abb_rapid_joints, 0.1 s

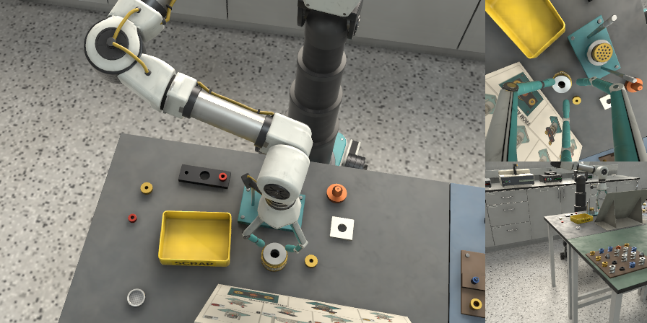R joints 74 21 -103 107 69 -77 -39, 474 34 875, 1 1 -100, -63 77 0, 51, tips 0 -33 199, 27 15 199, -28 16 199. Torso joints 477. Base. Camera 941 133 2065, -46 -17 -87, -33 94 -1
MoveAbsJ [73.7,21.1,-102.8,107.4,68.7,-77.2,-38.7], vmax, fine, tool0;
g_MoveTo 51.3;
Set_thumb [0.0,-33.0,198.9];
Set_index [27.2,15.4,199.3];
Set_middle [-27.5,16.0,199.1];
Set_torso [476.8];
Set_base [0.0,0.0,0.0];

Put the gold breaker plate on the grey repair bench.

MoveAbsJ [76.2,25.7,-102.0,119.1,69.6,-80.8,-32.7], vmax, fine, tool0;
g_MoveTo 54.1;
Set_thumb [0.0,-32.9,198.9];
Set_index [28.7,17.0,199.8];
Set_middle [-29.0,16.6,199.6];
Set_base [0.0,-0.1,0.0];
